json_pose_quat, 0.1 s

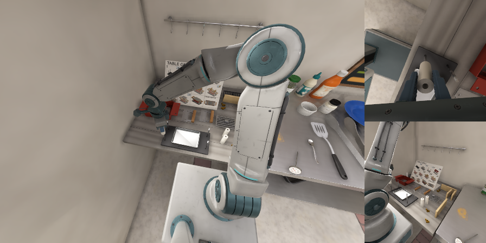R 309 336 170, -1 1 -100, 88 47 0, 25. Base. Camera -6 164 716, 56 11 -82, 19 -98 0
{"arm": {"position": [0.309, 0.336, 0.170], "rotation": [0.006, -0.513, -0.859, -0.004], "gripper": 0.025}, "base": [0.000, 0.000, 0.000]}

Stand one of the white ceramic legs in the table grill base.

{"arm": {"position": [0.309, 0.335, 0.158], "gripper": 0.015}}
